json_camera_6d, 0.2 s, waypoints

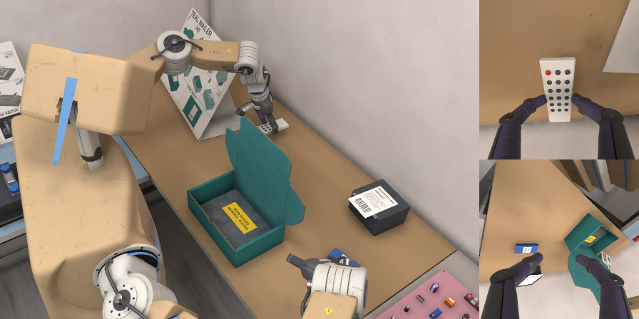R 149 237 998, -12 12 99, -86 -50 -4, 52, tips 0 -35 146, 0 34 147. L 95 -108 1510, 24 59 77, -50 -60 62, 36, tips 0 27 146, 0 -26 146. Base. Camera 1019, 3 -73 -68
{"right": {"position": [0.149, 0.237, 0.998], "rotation": [-0.492, 0.855, -0.162, -0.863, -0.504, -0.040], "gripper": 0.052, "thumb": [0.000, -0.035, 0.146], "index": [0.000, 0.034, 0.147]}, "left": {"position": [0.095, -0.108, 1.510], "rotation": [-0.832, 0.534, -0.153, -0.501, -0.604, 0.620], "gripper": 0.036, "thumb": [0.000, 0.027, 0.146], "index": [0.000, -0.026, 0.146]}, "base": [0.000, 0.000, 0.000]}

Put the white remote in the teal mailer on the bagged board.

{"right": {"position": [0.149, 0.238, 0.998], "rotation": [-0.492, 0.855, -0.163, -0.863, -0.503, -0.039], "gripper": 0.052, "thumb": [0.000, -0.035, 0.146], "index": [0.000, 0.034, 0.147]}, "left": {"position": [0.093, -0.123, 1.494], "rotation": [-0.833, 0.531, -0.156, -0.501, -0.604, 0.620], "gripper": 0.021, "thumb": [0.000, 0.008, 0.139], "index": [0.000, 0.001, 0.136]}, "base": [0.000, 0.000, 0.000]}
